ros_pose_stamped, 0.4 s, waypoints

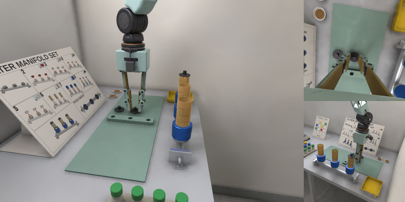R 752 -406 41, 0 0 -100, -100 -1 0, 34. Camera 582 267 389, 13 -90 -43, -99 -15 2
pose: {position: {x: 0.7524, y: -0.4061, z: 0.0413}, orientation: {x: 0.710, y: -0.704, z: -0.001, w: 0.000}}
gripper: {position: 0.0340}

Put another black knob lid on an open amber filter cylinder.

pose: {position: {x: 0.7524, y: -0.4061, z: 0.0414}, orientation: {x: 0.711, y: -0.704, z: 0.000, w: 0.000}}
gripper: {position: 0.0090}
